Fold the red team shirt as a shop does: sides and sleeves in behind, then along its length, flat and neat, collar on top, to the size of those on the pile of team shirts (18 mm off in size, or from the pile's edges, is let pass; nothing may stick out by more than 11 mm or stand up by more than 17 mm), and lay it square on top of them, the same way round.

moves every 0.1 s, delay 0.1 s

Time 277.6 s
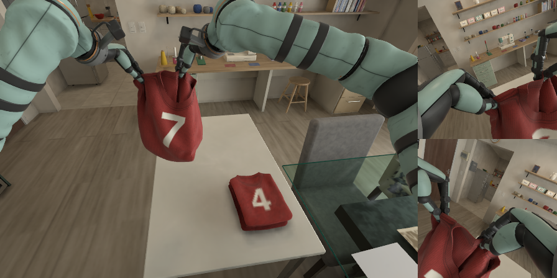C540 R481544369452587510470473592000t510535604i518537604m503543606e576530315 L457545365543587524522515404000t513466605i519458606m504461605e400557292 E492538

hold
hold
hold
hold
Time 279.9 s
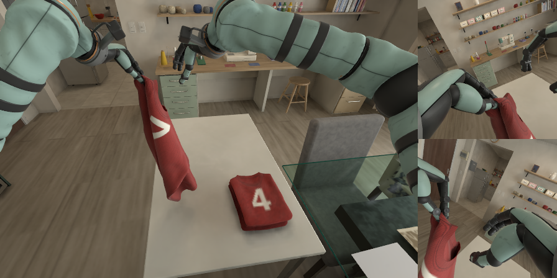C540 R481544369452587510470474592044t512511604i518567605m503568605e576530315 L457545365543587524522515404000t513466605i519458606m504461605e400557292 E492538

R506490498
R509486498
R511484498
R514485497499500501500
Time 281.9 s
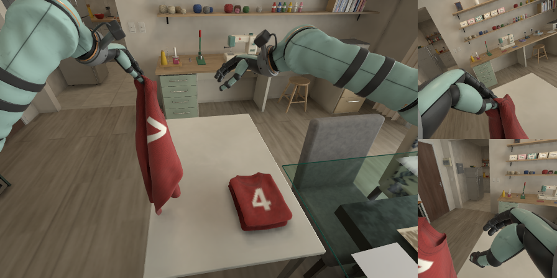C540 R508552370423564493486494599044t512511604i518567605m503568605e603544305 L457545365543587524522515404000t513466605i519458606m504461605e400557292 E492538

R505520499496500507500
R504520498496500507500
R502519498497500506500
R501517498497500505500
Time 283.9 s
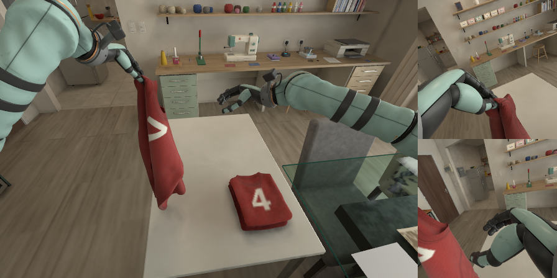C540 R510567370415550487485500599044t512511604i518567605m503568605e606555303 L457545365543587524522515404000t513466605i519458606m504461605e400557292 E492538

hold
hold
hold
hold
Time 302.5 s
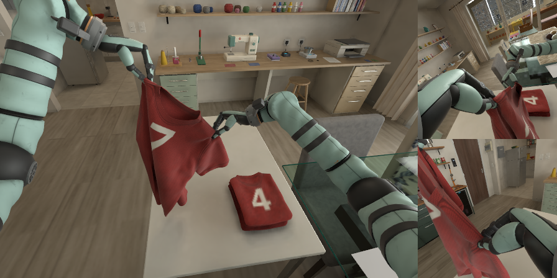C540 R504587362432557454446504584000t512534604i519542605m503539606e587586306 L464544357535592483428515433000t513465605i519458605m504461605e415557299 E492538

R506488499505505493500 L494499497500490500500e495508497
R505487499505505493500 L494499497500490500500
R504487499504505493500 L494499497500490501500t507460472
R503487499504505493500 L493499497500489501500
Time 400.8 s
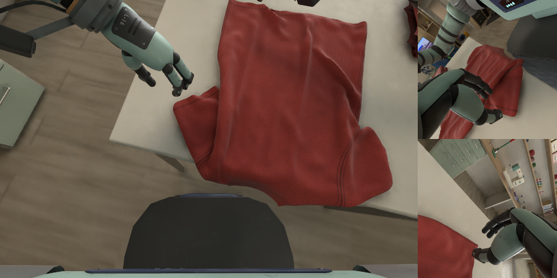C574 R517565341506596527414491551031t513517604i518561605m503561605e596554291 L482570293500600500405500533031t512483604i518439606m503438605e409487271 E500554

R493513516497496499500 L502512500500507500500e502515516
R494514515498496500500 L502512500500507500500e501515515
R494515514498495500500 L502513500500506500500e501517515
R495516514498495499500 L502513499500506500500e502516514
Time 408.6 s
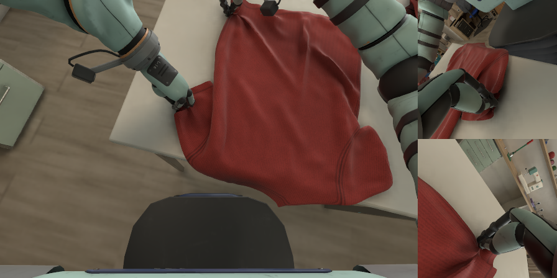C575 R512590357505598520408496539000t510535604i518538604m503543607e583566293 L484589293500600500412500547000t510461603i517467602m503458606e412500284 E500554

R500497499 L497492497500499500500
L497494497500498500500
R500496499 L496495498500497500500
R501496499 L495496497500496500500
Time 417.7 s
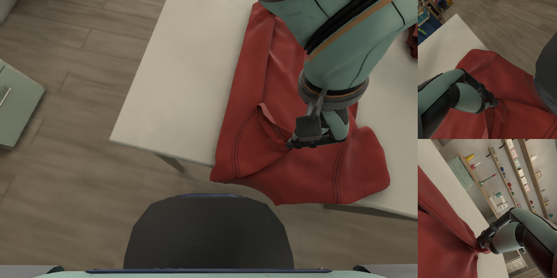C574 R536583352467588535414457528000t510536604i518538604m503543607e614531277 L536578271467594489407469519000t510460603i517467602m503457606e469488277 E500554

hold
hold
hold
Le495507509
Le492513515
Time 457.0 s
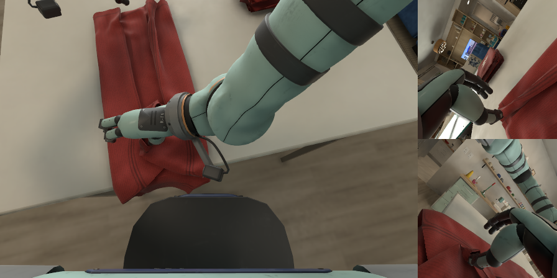C574 R466581273453588501412453502052t513507605i518572605m503572606e544491285 L461574350524592531411534468032t513483605i518438605m504438605e387521274 E500554

R491496497
R491497497
R491498498
R491500499
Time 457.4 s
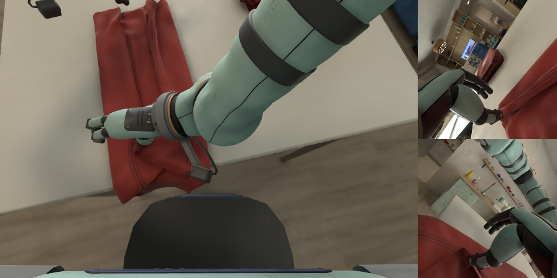C574 R462580273453588501412453502052t513507605i518572605m503572606e541491284 L461574350524592531411534468032t513483605i518438605m504438605e387521274 E500554

R492501499
R494500499
R497500499
hold
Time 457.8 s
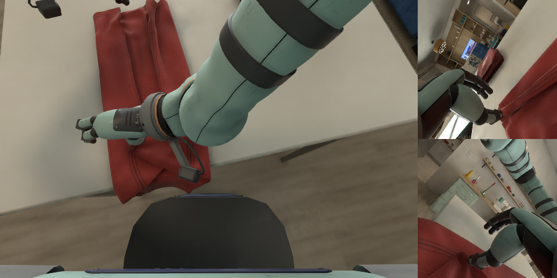C574 R458581273453588501412453502052t513507605i518572605m503572606e538492283 L461574350524592531411534468032t513483605i518438605m504438605e387521274 E500554

hold
hold
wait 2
R498500498
R495502498500501500500
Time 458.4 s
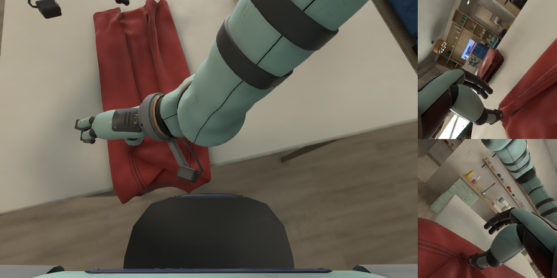C574 R458581273453588501412453502052t513507605i518572605m503572606e538492284 L461574350524592531411534468032t513483605i518438605m504438605e387521274 E500554

R491501499
R489497499
R493489499
R499481499
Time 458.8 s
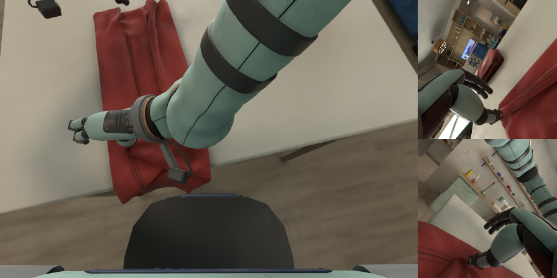C574 R454581273453588501412453503052t513507605i518572605m503572606e534492282 L461574350524592531411534468032t513483605i518438605m504438605e387521274 E500554

R507478500
R512480501500501499500
R513487502500501497500
R513494502500501494500
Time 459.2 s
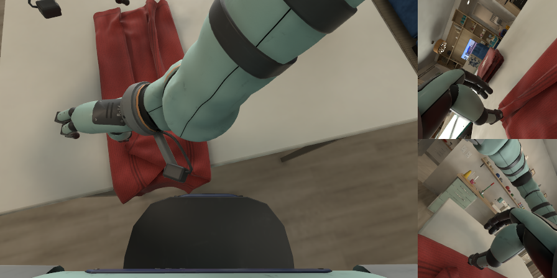C574 R456574273454589502411454504052t513507605i518572605m503572606e539486279 L461574350524592531411534468032t513483605i518438605m504438605e387521274 E500554

R514498502500502492500
R514499502499502492500
R515499502499501492500
R517499503500501492500
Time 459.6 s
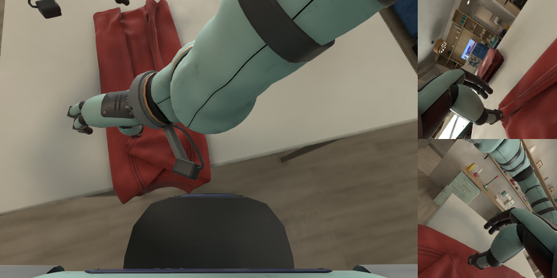C574 R463573275465594502407465506052t513507605i518572605m503572606e544481275 L461574350524592531411534468032t513483605i518438605m504438605e387521274 E500554

R518500502500502493500
R518500502499502493500
R518501503499502492500
R519501503500502492500
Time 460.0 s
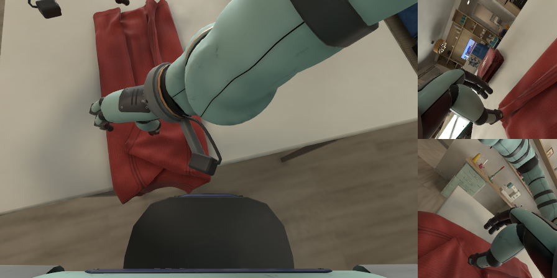C574 R471574276475597502404475509052t513507605i518572605m503572606e547477272 L461574350524592531411534468032t513483605i518438605m504438605e387521274 E500554

R520501502500501492500
R519502502500501493500
R517502502500501494500
R514502502499501495500
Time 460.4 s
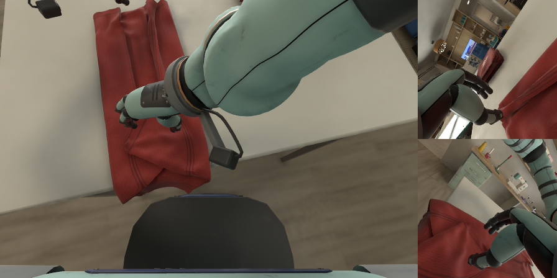C574 R478575278485599502402485511052t513507605i518572605m503572606e550475271 L461574350524592531411534468032t513483605i518438605m504438605e387521274 E500554

R510501501499501496500
R507500500
R504500500
hold
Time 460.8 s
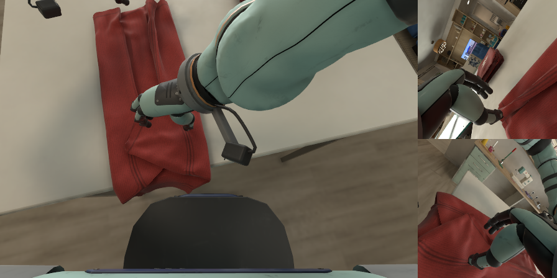C574 R483576279490600501401490512052t513507605i518572605m503572606e552475270 L461574350524592531411534468032t513483605i518438605m504438605e387521274 E500554

R501499499
hold
Lt500502500i500498500m500498500
L502498499500500502500t500508500i500492500m500492500
L503498500500500504500t500513500i500487500m500487500
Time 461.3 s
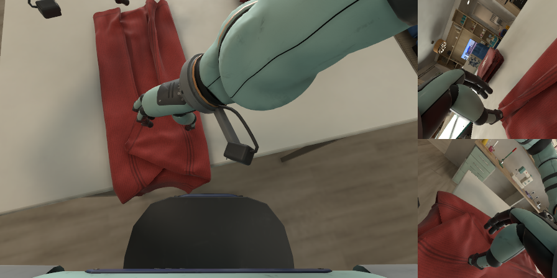C574 R483576279491600501401491512052t513507605i518572605m503572606e552475270 L461574350524592531411533468034t513484605i518437605m504437605e387521274 E500554

L505498502499500506500t500513500i500488500m500488500
L506498502498499508500m500492500
L507498503497499511500
L508498504496499514500
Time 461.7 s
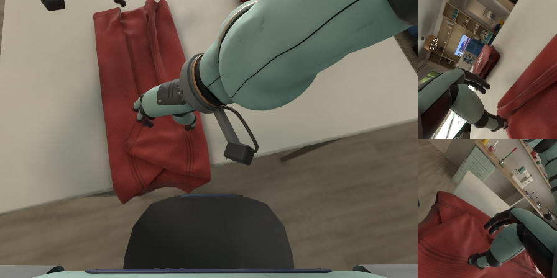C574 R483576279491600501401491512052t513507605i518572605m503572606e552475270 L462574351512595528408521467060t513497605i518424606m503424605e393514278 E500554

L507499503496499515500i500499500
L507500503496498516500
L506501503496498517500
L505501502496499516500
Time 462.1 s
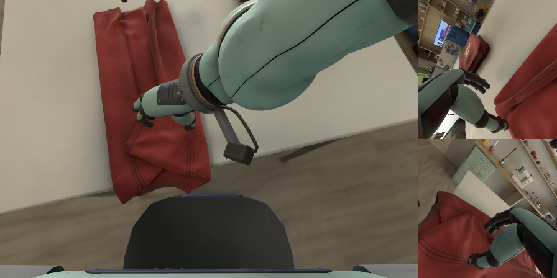C574 R483576279491600501401491512052t513507605i518572605m503572606e552475270 L464576353488597521407497464062t513498605i518424606m503424605e406505283 E500554

L504502501496499515500
L503505500497499514500
L502511499499499509500
L501516498
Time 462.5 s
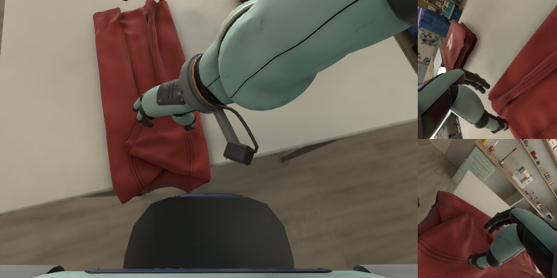C574 R483576279491600501401491512052t513507605i518572605m503572606e552475270 L464578354471594517409478464062t513498605i518424606m503424605e415501286 E500554

L499515498
L497512498
L497508498
L498504498
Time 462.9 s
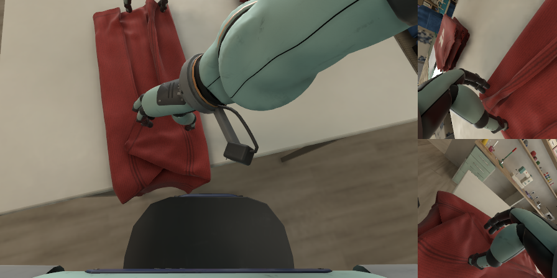C574 R483576279491600501401491512052t513507605i518572605m503572606e552475270 L463585353470594517410477464062t513498605i518424606m503424605e417503287 E500554

hold
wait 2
L500498499
L498499499
L496499498
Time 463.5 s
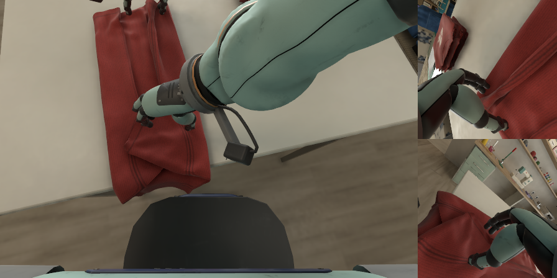C574 R483576279491600501401491512052t513507605i518572605m503572606e552475270 L463586353470594517410478464062t513498605i518424606m503424605e416503287 E500554

L495499498
L493499498499500500500
L492499497
L492498497
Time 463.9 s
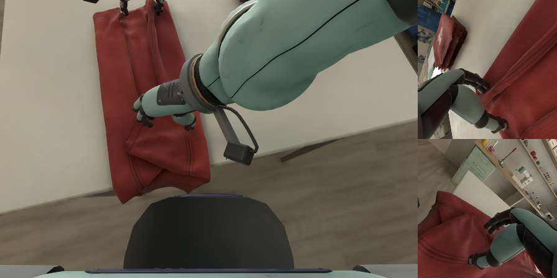C574 R483576279491600501401491512052t513507605i518572605m503572606e552475270 L461586353470594516410477464062t513498605i518424606m503424605e414504287 E500554

L492497496
L491496496
L491496497
L493497497
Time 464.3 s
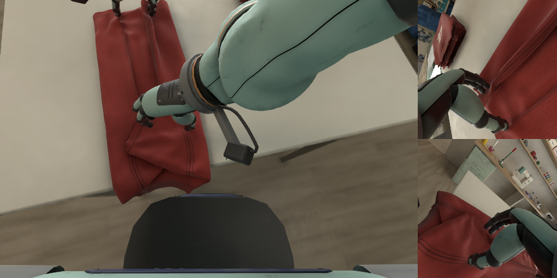C574 R483576279491600501401491512052t513507605i518572605m503572606e552475270 L457586352470594516410477464062t513498605i518424606m503424605e411504285 E500554

L494497497
L496498498
L498498498
hold
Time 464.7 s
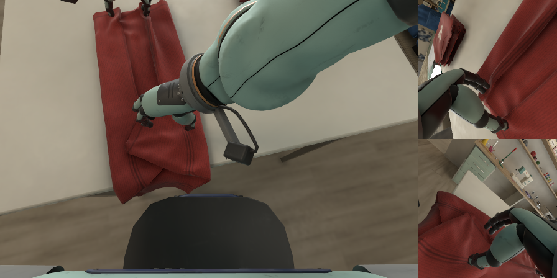C574 R483576279491600501401491512052t513507605i518572605m503572606e552475270 L454585351470594516410477464062t513498605i518424606m503424605e409503284 E500554

L500498499
hold
hold
L499498498
L498499497
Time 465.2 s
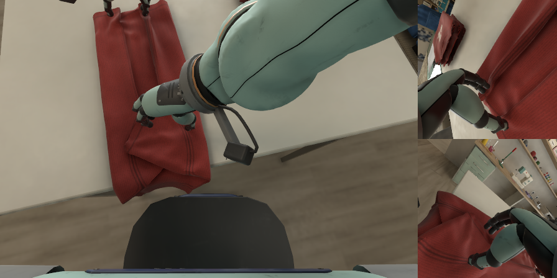C574 R483576279491600501401491512052t513507605i518572605m503572606e552475270 L453585351470594516410477464062t513498605i518424606m503424605e408503284 E500554

L496500497501499501500
L495500497
L494501498
L495501498
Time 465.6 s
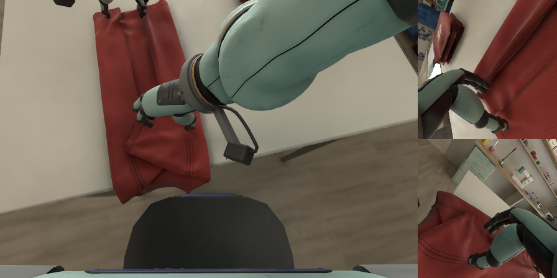C574 R483576279491600501401491512052t513507605i518572605m503572606e552475270 L450586351469594517410477463062t513498605i518424606m503424605e407503283 E500554

L496501498
L497501498
L499500498
hold
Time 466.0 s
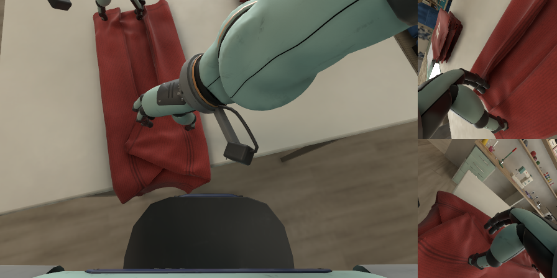C574 R483576279491600501401491512052t513507605i518572605m503572606e552475270 L449587350469594516410477463062t513498605i518424606m503424605e406504283 E500554

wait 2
L501499499
L500500499
hold
L500499499
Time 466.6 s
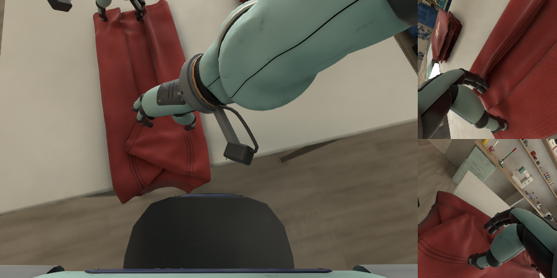C574 R483576279491600501401491512052t513507605i518572605m503572606e552475270 L449587350469594516410477463062t513498605i518424606m503424605e406504283 E500554

hold
L501500499
hold
L500500499
hold
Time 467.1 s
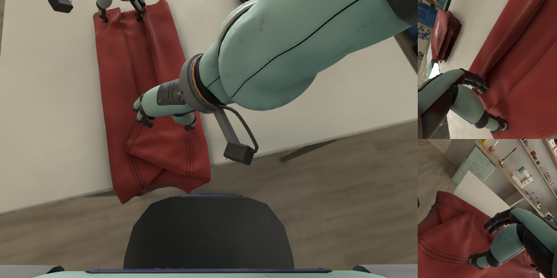C574 R483576279491600501401491512052t513507605i518572605m503572606e552475270 L449588350469594516410477463062t513498605i518424606m503424605e406504283 E500554

hold
hold
R500499498501499499500 L500495499
R500499497501498499500 L499491498
R500500496500496498500 L498485498e495502498
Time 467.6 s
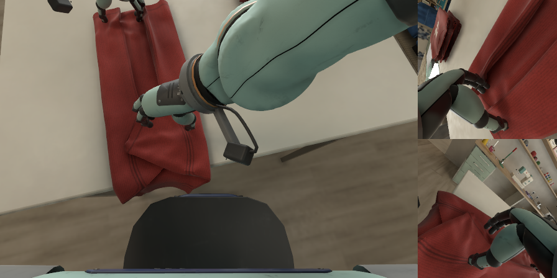C574 R483576279491600501401491511052t513507605i518572605m503572606e552475270 L448588350469594516410477463062t513498605i518424606m503424605e406504283 E500554

R500502496500495498500 L498481498e493501496
R500504496500493497500 L497477497e494497494
R500506495500492497500 L496474496
R499508496500492497500 L496474494
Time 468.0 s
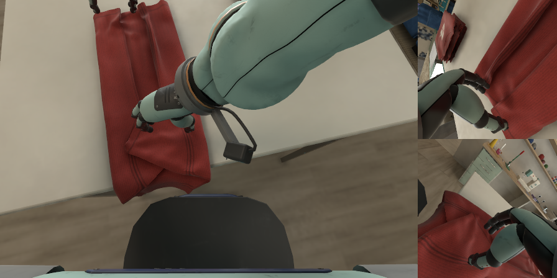C574 R483578277495600501400495503052t513507605i518572605m503572606e552477272 L447580350469594517410477463062t513498605i518424606m503424605e403503280 E500554

R499509496500493497500 L497474492
R500510497500494498500 L497474489
R501511498500496498500 L498474487
R501512498500498499500 L499477488e491499491
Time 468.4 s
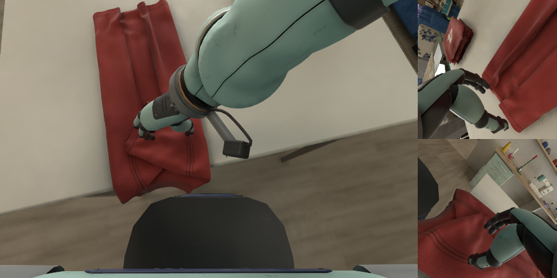C574 R483582276499600501400499493052t513507605i518572605m503572606e551481277 L445570347469594517410477463062t513498605i518424606m503424605e400499274 E500554

R501512499 L499481489
R501509499 L499486491
R501506499 L500490493
hold
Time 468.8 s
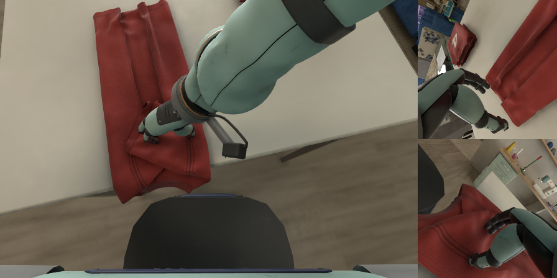C574 R483588276500600500400500491052t513507605i518572605m503572606e548484279 L444562342469594517410477463062t513498605i518424606m503424605e396497270 E500554

hold
hold
hold
R500499499
R500501499
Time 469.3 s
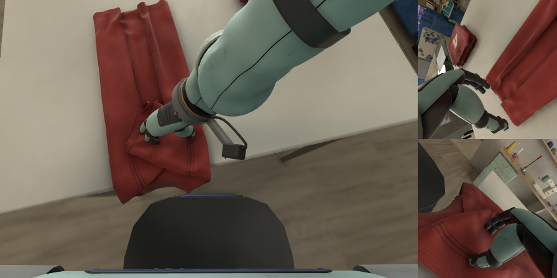C574 R483589276500600500400500491052t513507605i518572605m503572606e547484279 L444561342469594516410477463062t513498605i518424606m503424605e396497269 E500554

R501502499
R501500499
hold
hold
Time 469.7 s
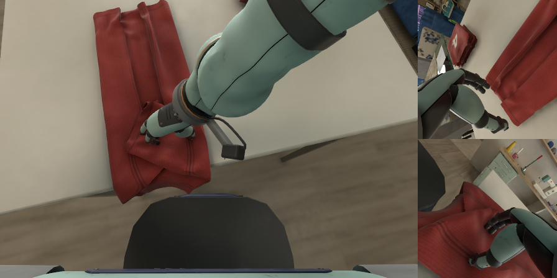C574 R483589276500600500400500491052t513507605i518572605m503572606e546484280 L444561342469594516410477463062t513498605i518424606m503424605e396497269 E500554

R501499499
hold
R501500499
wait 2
Rm500500499
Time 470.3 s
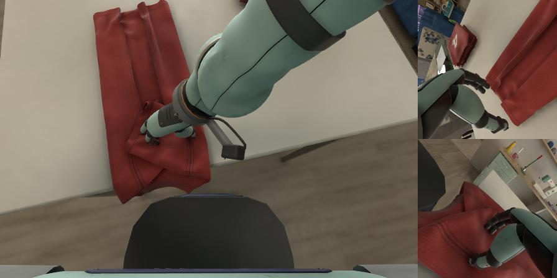C574 R483590276500600500400500491052t513507605i518572605m503572605e546485280 L444561342469594516410477463062t513498605i518424606m503424605e396497269 E500554

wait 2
R501494499
R501490499
R501487499
R501486498
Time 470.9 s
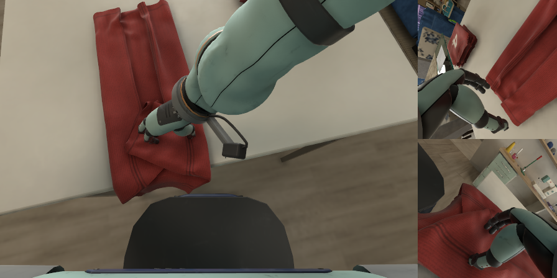C574 R483586276500600501400500491052t513507604i518572605m503572605e549483279 L444561342469594516410477463062t513498605i518424606m503424605e396497269 E500554

R501487498m500500501
R501489499
R501493499
R501497499
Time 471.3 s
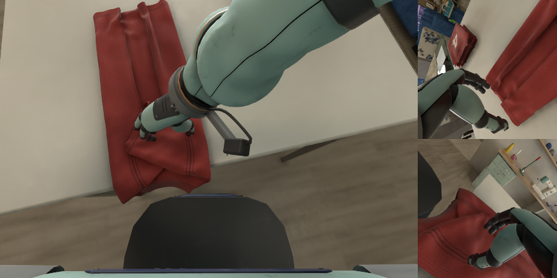C574 R483582276500600501400500491053t513507604i518572605m503572606e552482278 L444561342469594516410477463062t513498605i518424606m503424605e396497269 E500554

hold
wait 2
R501498499 L501497498
R501493498e502497501 L501491498e499500502
R501484498501500500500e503490499 L501482497501500500500e497497501
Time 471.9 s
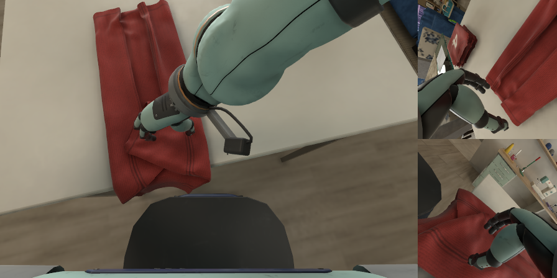C574 R483582276500600500400500491053t513507604i518572605m503572606e552482278 L444561342469594516410477463062t513498605i518424606m503424605e396497269 E500554

R500476497e506485499 L501474496e498490499
R500473497e512487502 L501471496e500489500
R501475499e515492506 L501473499e501489501
R502479500500500500500e519499511 L501479500e502489502
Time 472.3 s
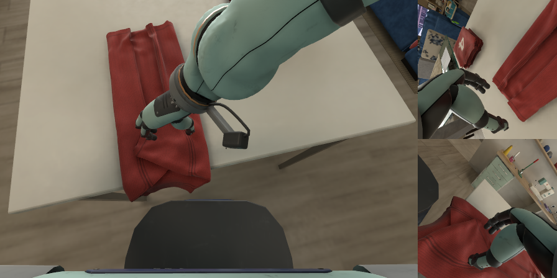C571 R483583283500600501400500491053t513507604i518572605m503572606e556486284 L444560348469594517410477463062t513498605i518423606m503424605e394504275 E500554

R501480501e519502512 L501481501e503487501
R501480500e519504511 L501481500e503488501
R501481499e520508511 L501481499e503490502
R501484498e519513511 L501485499500500500500e503492503
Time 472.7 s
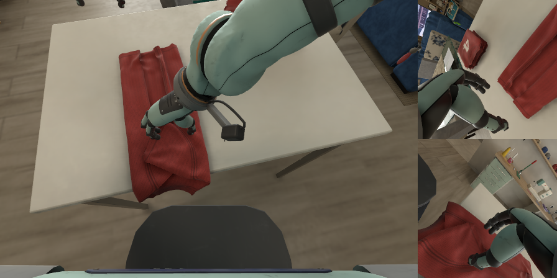C567 R483587290501600502400501491053t513507604i518572605m503572606e564499294 L444565355469594517410477463062t513498605i518424606m503424605e395511281 E500554

R501491499499500501500e516517511 L501492500e503498504
R501498500e512519509 L501499501e501504504
Re507514505 L500501501500500500500e501505504
L500499500e502504504
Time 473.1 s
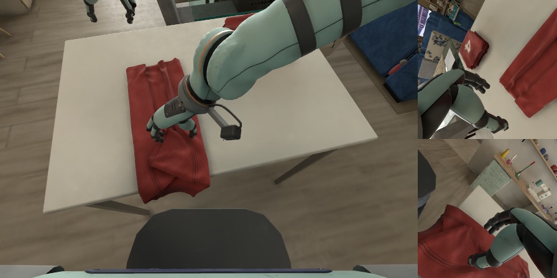C566 R483591294500600500400500490053t513507604i518572605m503572606e569511301 L444570359469594516410477463062t513498605i518424606m503424605e395517285 E500554

L501496498500500500500
L501496497
B499501503
B498504515
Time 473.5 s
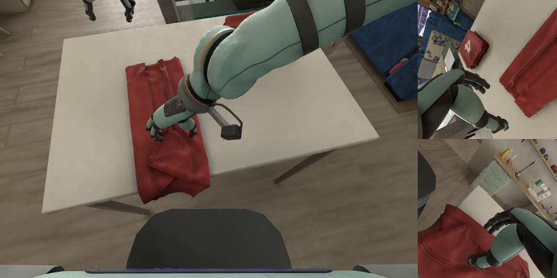C566 R483591293500600501400500491053t513507604i518572605m503572606e569510300 L444569359469594516410477463062t513498605i518423606m503424605e395517285 E500554

B495508533
B492511547
B491513555
B491513555
